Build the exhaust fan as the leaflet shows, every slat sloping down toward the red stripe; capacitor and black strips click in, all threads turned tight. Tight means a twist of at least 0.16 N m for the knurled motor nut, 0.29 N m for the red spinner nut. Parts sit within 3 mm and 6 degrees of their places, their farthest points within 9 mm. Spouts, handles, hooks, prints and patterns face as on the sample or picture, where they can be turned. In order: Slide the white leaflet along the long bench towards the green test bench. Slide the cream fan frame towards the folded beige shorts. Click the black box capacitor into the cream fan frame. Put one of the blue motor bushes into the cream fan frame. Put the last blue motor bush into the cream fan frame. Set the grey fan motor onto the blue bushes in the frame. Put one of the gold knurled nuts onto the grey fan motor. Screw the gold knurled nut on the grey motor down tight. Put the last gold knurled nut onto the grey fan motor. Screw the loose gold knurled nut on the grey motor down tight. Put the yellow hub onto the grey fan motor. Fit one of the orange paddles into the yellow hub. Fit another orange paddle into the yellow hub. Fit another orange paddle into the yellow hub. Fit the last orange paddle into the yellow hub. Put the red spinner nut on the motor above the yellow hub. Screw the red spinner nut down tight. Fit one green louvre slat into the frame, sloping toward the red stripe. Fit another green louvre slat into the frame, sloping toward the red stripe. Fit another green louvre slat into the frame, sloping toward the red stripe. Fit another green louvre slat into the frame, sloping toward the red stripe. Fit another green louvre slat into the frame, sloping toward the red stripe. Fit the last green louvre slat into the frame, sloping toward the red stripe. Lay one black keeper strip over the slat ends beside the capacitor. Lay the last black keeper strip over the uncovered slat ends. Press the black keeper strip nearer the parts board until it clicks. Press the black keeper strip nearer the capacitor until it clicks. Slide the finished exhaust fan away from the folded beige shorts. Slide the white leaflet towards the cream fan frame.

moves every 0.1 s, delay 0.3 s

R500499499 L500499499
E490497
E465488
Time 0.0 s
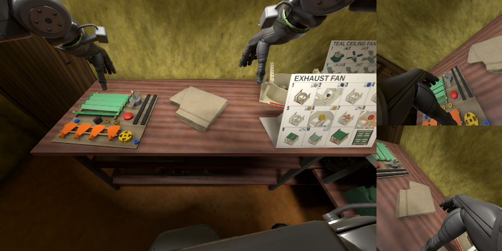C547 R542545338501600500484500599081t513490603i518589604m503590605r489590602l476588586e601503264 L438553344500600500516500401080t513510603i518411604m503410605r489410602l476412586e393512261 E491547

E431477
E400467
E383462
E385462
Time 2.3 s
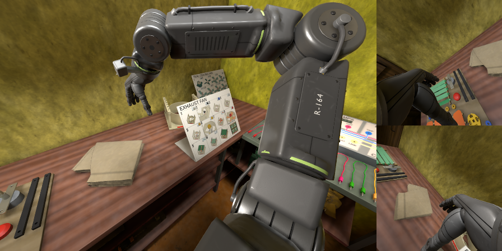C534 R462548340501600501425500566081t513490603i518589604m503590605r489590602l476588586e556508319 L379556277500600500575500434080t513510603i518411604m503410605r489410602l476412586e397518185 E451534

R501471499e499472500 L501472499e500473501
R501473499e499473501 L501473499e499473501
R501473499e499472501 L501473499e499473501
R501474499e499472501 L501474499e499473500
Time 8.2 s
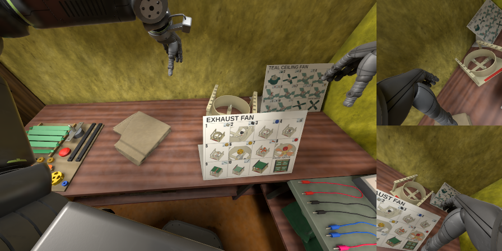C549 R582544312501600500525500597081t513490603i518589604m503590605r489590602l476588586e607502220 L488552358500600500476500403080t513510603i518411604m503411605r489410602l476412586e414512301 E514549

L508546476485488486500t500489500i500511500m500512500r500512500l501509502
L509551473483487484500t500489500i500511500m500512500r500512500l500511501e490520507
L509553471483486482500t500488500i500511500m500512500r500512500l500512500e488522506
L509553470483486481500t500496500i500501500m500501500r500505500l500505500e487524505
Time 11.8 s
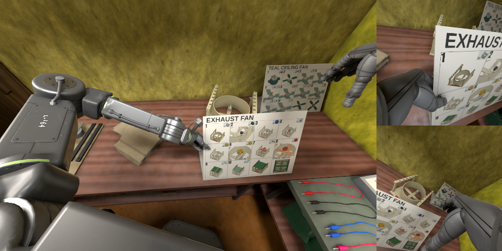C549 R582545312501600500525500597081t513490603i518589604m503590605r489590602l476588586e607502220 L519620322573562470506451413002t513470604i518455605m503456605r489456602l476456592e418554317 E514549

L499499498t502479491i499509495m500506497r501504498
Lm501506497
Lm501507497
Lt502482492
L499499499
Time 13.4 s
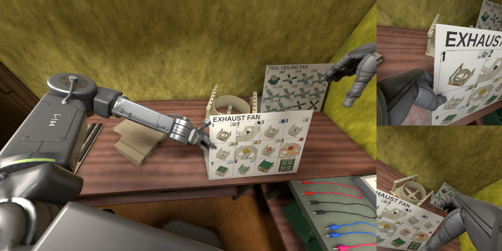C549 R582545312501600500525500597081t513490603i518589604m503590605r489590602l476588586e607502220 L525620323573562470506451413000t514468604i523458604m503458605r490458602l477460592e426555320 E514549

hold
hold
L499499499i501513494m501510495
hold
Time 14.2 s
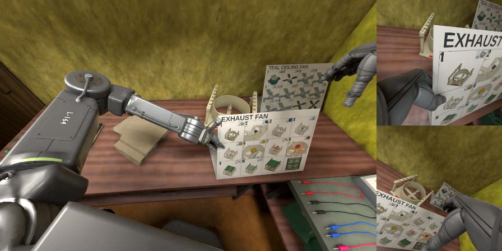C549 R582544312501600500525500597081t513490603i518589604m503590605r489590602l476588586e606502220 L534620323573562470505451413000t513467603i518457604m505457605r490457602l477460592e433555322 E514549

L528499501
L536499501500501500500
L540499502e541501503
L542499502e542499502
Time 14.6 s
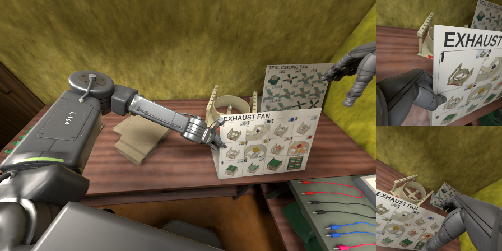C549 R582544312501600500525500597081t513490603i518589604m503590605r489590602l476588586e607502220 L537620323573562470505451413000t513467604i519457604m505457605r490457602l477460592e436555322 E514549

L542499502
L542499502e538507498
L542498502500501500500e535519496
L541499502m499511493e533526494
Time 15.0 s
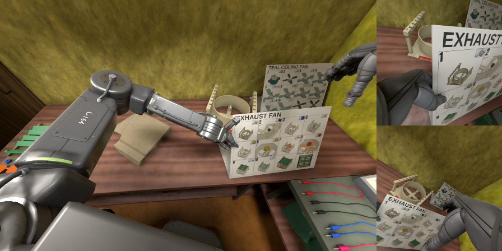C549 R582544312501600500525500597081t513490603i518589604m503590605r489590602l476588586e606502220 L550620324572562469505451413000t514467604i519457605m505457605r490457602l477460592e447555323 E514549

L540499502
L539500501
L533499501
L526499501t503478490i498510495m499509495r500503498
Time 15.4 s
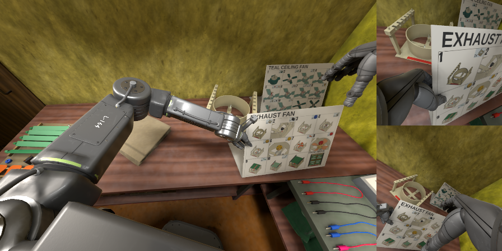C549 R581544312501600500525500597081t513490603i518589604m503590605r489590602l476588586e606502220 L564620325572562468504451413000t514467604i519457605m505457605r490458602l477460592e459560322 E514549

L515499500500501499500t501492498i499504499m499503499r500501499
Lt500501500i500499500m500499500r500499500
Li501499500m501499500r500498500l500498500
Lt500501499i501498499m501498499r500498500l500497500
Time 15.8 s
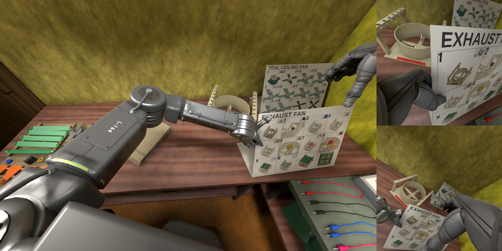C549 R581544312501600500525500597081t513490603i518589604m503590605r489590602l476588586e606502220 L575620326572562468504451413000t514467604i518457604m504457605r490458602l477460592e470564320 E514549

Lt500502500i500498500m501498500r500497500l500497500
Lt500505500i500494500m501493500r500493500l499494500
Lt500511500i499488500m500487500r500490500l500484500
Lt499511500i499487500m499487500r500486500l500484501
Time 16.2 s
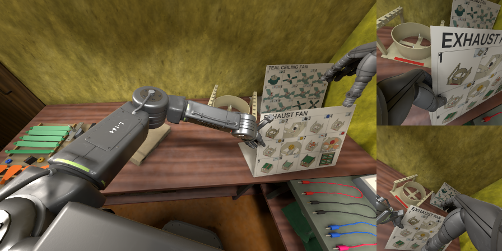C549 R581544312501600500525500597081t513490603i518589604m503590605r489590602l476588586e606502220 L576620326572561467503451413002t513469604i519455605m505455605r490456602l477458592e471564319 E514549

Li499491501l500489500
Lm499496500l500493500
hold
Lm499499500
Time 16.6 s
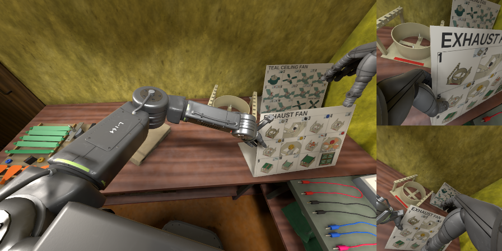C549 R581544312501600500525500597081t513490603i518589604m503590605r489590602l476588586e606502220 L576620326572562468503451413025t513480604i518442605m505442605r490443602l477442592e471564319 E514549

hold
hold
hold
L498499500
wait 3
L491497499
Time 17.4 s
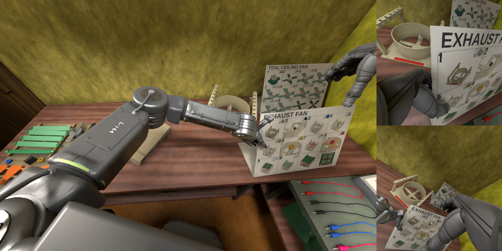C549 R581544312501600500525500597081t513490603i518589604m503590605r489590602l476588586e606502220 L576620326572562468503451413030t512482604i518439606m503439605r490439602l477437592e471564319 E514549

L482495500
L470492501e473492508
L461491503501500501500e465489509
L456490506502502502500e463487508
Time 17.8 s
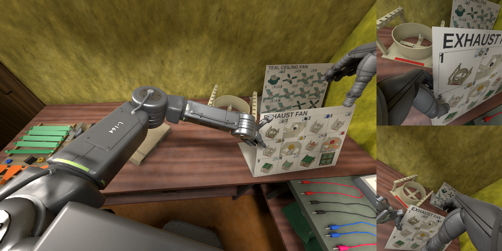C549 R581544312501600500525500597081t513490603i518589604m503590605r489590602l476588586e606502220 L574620326572562468503451413030t512482604i518439606m503439605r490439602l477437592e471564319 E514549

L456491510503505505500e465483507
Re500500501 L462493519507510510500
L469497528511514516500
L478498535516518519500
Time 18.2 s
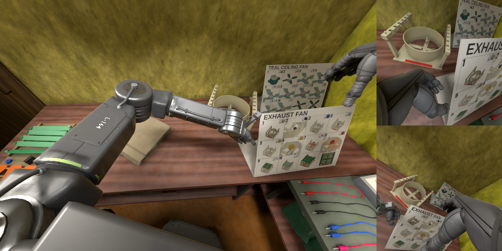C549 R581544312501600500525500597081t513490603i518589604m503590605r489590602l476588586e606502220 L563617327571563468503452412030t512482604i518439606m503439605r490439602l477437592e461562322 E514549

L483501538518520520500
L486503539521521520500
L487503539522521519500
L488503538524521517500
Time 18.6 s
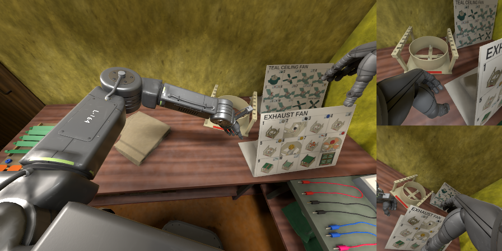C549 R582544312501600500525500597081t513490603i518589604m503590605r489590602l476588586e606502220 L553617336554577467496464407030t512482604i518439606m503439605r490439602l477437592e455553323 E514549

L488503538525521516500
L488504538526521514500
L488505539527521512500
L489507540527521510500e500512501
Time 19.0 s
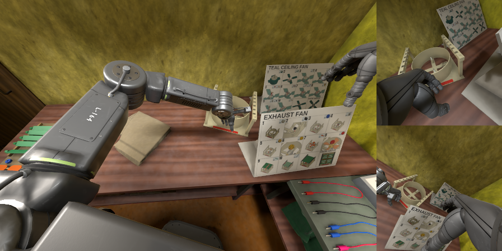C549 R581544312501600500525500597081t513490603i518589604m503590605r489590602l476588586e606502220 L548618350530593478478485404030t512482604i518439606m503439605r490439602l477437592e459549322 E514549

L492510541526520508500
L498515541521515505500
L505518539515510503500
L511522533e522533494
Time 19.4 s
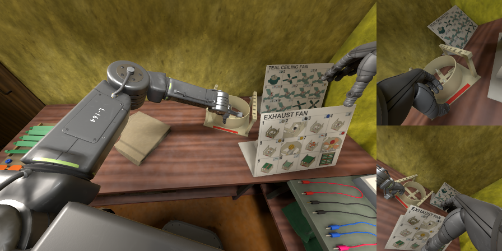C549 R581544312501600500525500597081t513490603i518589604m503590605r489590602l476588586e606502220 L545620362515599499459505409030t512482604i518439606m503439605r490439602l477437592e460549322 E514549

L513524526504503500500
L510526517
L505526509501500499500
L502523503
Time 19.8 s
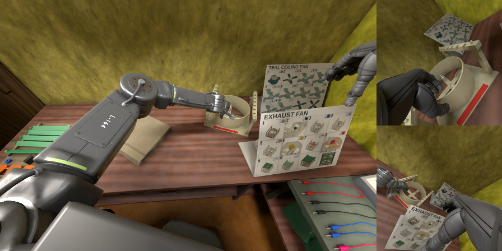C549 R581544312501600500525500597081t513490603i518589604m503590605r489590602l476588586e606502220 L546626377511598516445520419030t512482604i518439606m503439605r490439602l477437592e464557322 E514549

L500520500t500498501i500504500m500503500r500502500l500502500
L499513499t500496501i500506500m500505500r500504500l500504500
Lt500496500i500506500m500505500r500504500l500504500
Lt500494500i500506500m500505500r500504500l500505500
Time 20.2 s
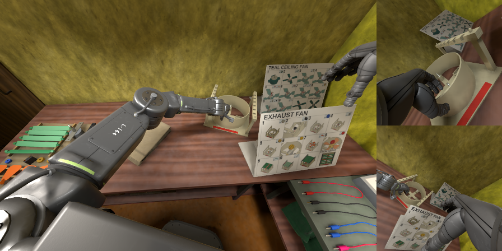C549 R581544312501600500525500597081t513490603i518589604m503590605r489590602l476588586e606502220 L548635380511598517444521419030t512482604i518440606m503439605r490439602l477437592e470566319 E514549

Lt500495500i500506500m500505500r500504500l500506500
Lt500496500i500506500m500505500r500504500l500506500
Lt500495500i500506500m500505500r500504500l501501500
Lt500495500i500507500m500505500r500504500
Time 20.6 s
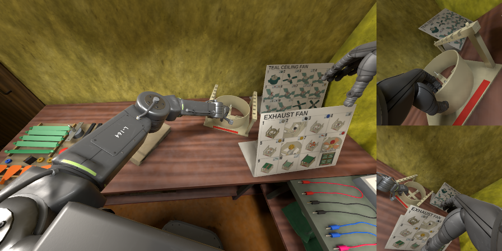C549 R581544312501600500525500597081t513490603i518589604m503590605r489590602l476588586e606502220 L549637380512598517445521419018t513477605i518447606m503446605r490444602l476443592e471569319 E514549

Lt500495500i500507499m500505500r500504500
Lt500495500i499502499m500505500r500504500
Lt500495500m500506500
Lt500495500m500500499r500499500
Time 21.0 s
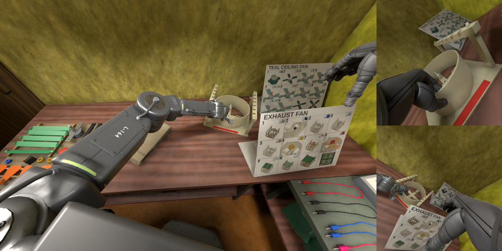C549 R581544312501600500525500597081t513490603i518589604m503590605r489590602l476588586e606502220 L549637380512598517445521419006t513471605i518453607m503452605r490449602l477444592e471569318 E514549

Lt500496498i500506498m500502498r500501500l500501499
Lt502484493i499513496m501506497r500503499l500502499
Lt504472484i499520491m501510495r500505498
L494499498t505467477i498524487m501512493r500506498l500502500
L486499496t505468478i499524487l500502500
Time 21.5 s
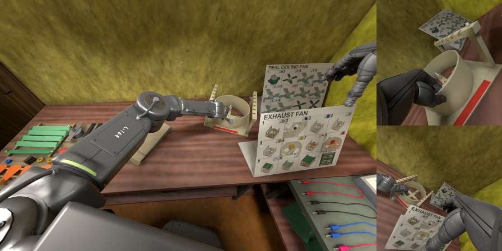C549 R581544312501600500525500597081t513490603i518589604m503590605r489590602l476588586e606502220 L549637380512598517445521419000t513465605i518453606m503454606r490450602l477444592e471569318 E514549

L476498495500501500500m499512494r501506498
L466499493500502500500t504469479m498513493r501507497l500503500
L459499492500502500500e460491509
L456499491500502499500
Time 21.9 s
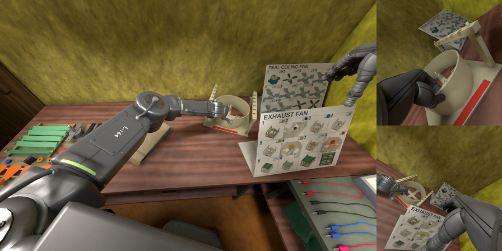C549 R581544312501600500525500597081t513490603i518589604m503590605r489590602l476588586e606502220 L548637380512598517444521420000t514462603i518455606m507455605r489451602l477444592e469568319 E514549

L456499490500502500500
L457499488499502500500
L458499486499502500500
L459499483499502500500
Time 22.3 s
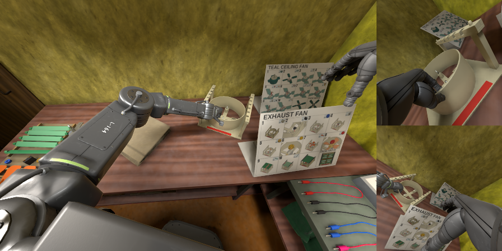C549 R581544312501600500525500597081t513490603i518589604m503590605r489590602l476588586e606502220 L537637378512598517442521422000t513463603i518455606m501455605r489451602l477444592e457566322 E514549

L460499480500502500500i498523488l499505499
L462499477500502500500
L464499475500502500500
L467499473e463497492
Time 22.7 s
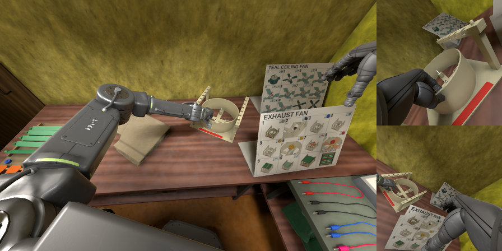C549 R581544312500600500525500597081t513490603i518589604m503590605r489590602l476588586e606502219 L525637374513598516439521424000t512463603i517456606m501455605r489450602l477443592e443565322 E514549

L471499474499501500500
L475499477499501500500t505469480i498524487
L482499482
L488499488500500500500
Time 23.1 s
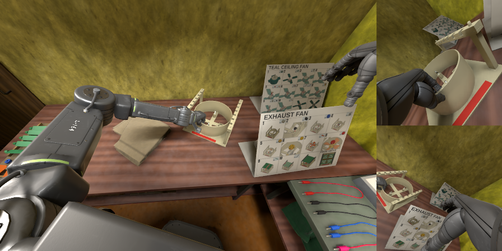C549 R581544312501600500525500597081t513490603i518589604m503590605r489590602l476588586e606502219 L515637367514598516436521426000t512463603i518455606m501455605r489451602l477444592e430564320 E514549

hold
hold
hold
hold
